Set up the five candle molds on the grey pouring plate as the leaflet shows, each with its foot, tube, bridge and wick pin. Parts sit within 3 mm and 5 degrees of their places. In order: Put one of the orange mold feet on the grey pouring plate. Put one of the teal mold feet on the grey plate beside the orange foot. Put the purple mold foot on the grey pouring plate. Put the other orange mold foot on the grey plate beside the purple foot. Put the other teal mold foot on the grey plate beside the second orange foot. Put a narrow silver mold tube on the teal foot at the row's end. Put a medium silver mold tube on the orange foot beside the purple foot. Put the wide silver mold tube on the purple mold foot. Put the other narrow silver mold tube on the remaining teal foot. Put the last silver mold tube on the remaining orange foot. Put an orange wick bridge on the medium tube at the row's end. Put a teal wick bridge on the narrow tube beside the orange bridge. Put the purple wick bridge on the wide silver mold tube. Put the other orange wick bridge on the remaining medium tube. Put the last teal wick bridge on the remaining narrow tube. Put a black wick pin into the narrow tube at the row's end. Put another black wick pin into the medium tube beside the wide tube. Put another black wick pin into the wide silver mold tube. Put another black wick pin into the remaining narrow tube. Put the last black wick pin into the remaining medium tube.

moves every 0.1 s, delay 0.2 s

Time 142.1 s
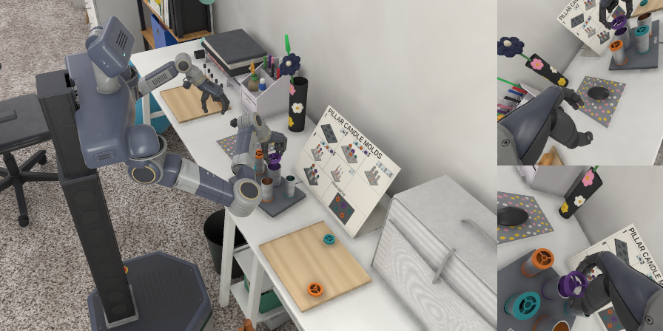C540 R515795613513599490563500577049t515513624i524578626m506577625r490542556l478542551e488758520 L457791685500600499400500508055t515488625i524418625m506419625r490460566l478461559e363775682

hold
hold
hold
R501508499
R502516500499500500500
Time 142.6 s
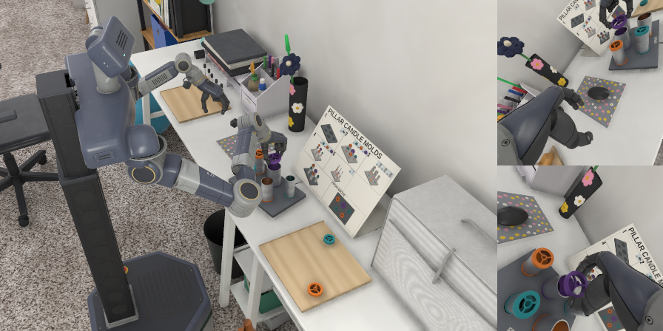C540 R515795613513599490563500577049t515513624i524578626m506577625r490542556l478542551e488759520 L457791685500600499400500508055t515488625i524418625m506419625r490460566l478461559e363775682

R502515500
R500510499
R499506499
R499504499
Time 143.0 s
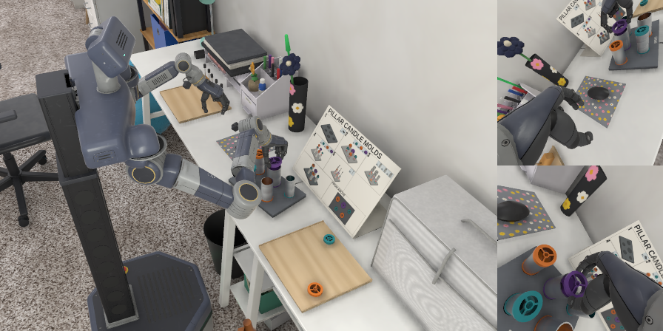C540 R516801613513598489563500577049t515513624i524578626m506577625r490542556l478542551e486761521 L457791685500600499400500508055t515488625i524418625m506419625r490460566l478461559e363775682

R498502500
R496501501501501501500
R498501501503501504500
R501502498506500506500
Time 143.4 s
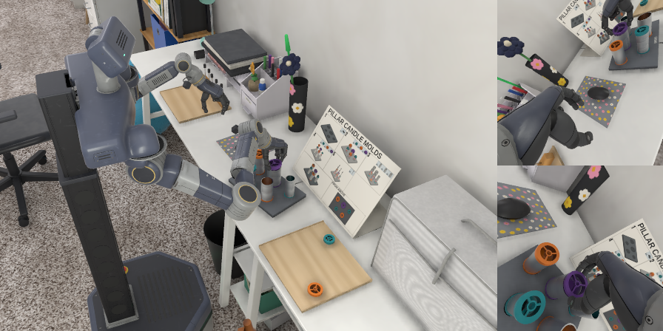C540 R516802614513599489564500577049t515513624i524578626m506577625r490542556l478542551e486762521 L457791685500600499400500508055t515488625i524418625m506419625r490460566l478461559e363775682

R503503496507500507500e497504489
R503502496506500507500e497503491
R502501497504500505500
R500501498
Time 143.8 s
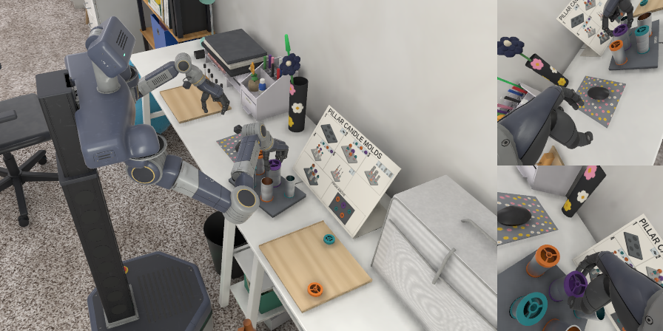C540 R516804614504600497564500577049t515513624i524578626m506577625r490542556l478542551e485764517 L457791685500600499400500508055t515488625i524418625m506419625r490460566l478461559e363775682

R500501499501500501500
hold
hold
Rt501514499i499493499m500494499r500501500
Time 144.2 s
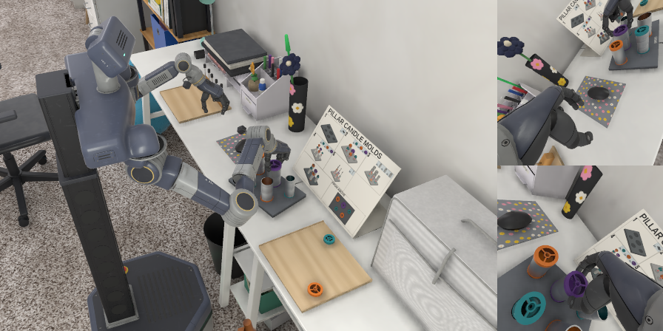C540 R516804613500600500564500577049t515513624i524578626m506577625r490542556l478542551e484765517 L457791685500600499400500508055t515488625i524418625m506419625r490460566l478461559e363775682

Rt500505500i500498500m500498500
Rt500499500i500501500m500501500r500499500
R499500498500501500500t500498500i500502500m500502500r500499500
Rt500497500i500503500m500503500
R499498499t500496500i500504500m500504500
R499489500500501499500t500495500i500507500m500508500r500500503l501498502
R500480497500502499500r500499504l500499503
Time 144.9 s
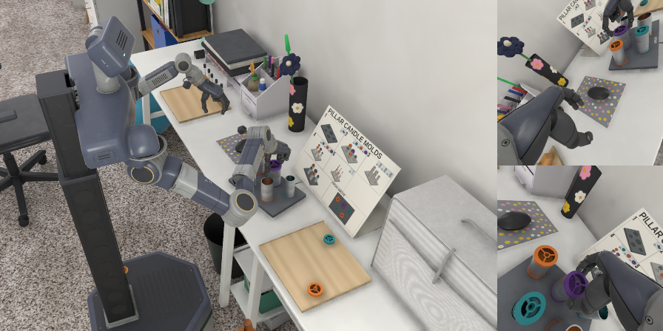C540 R516804613500600500565500576054t515511624i524580626m506580625r490542556l478542551e484765516 L457791685500600499400500508055t515488625i524418625m506419625r490460566l478461559e363775682

R503481482500503500500t500498500m500504500r500499507l501498505
R506488465500505500500l500499503e496498475
R509496454500506500500r500500504e490503465
R510502448500506500500l500500502e484507462
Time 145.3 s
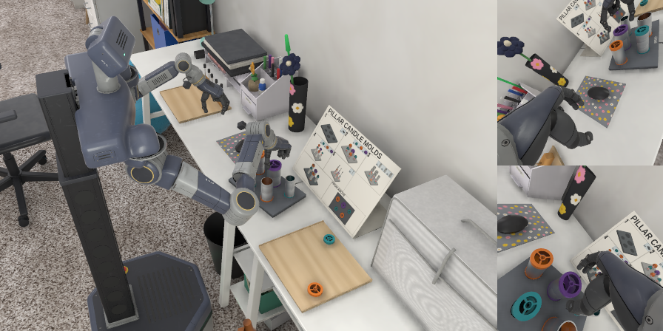C540 R517797608500600500568500574066t515506624i524587626m506587625r490541562l479540555e484763511 L457791685500600499400500508055t515488625i524418625m506419625r490460566l478461559e363775682

R510505446500506501500r500500502e479508463
R510505447500506500500e477507465
R510506447499506500500l500500502e476507467
R511506447499506500500e475506470
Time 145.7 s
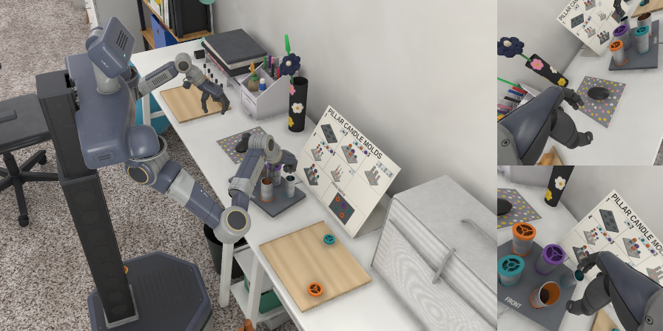C540 R522798585500600500574500567066t515506624i524587626m506587625r490541565l478540557e475767494 L457791685500600499400500508055t515488625i524418625m506419625r490460566l478461559e363775682

R511505448500506500500e474504473
R510505447500506500500e474503475
R510505447500506500500l501499501e475502478
R510505447500506500500
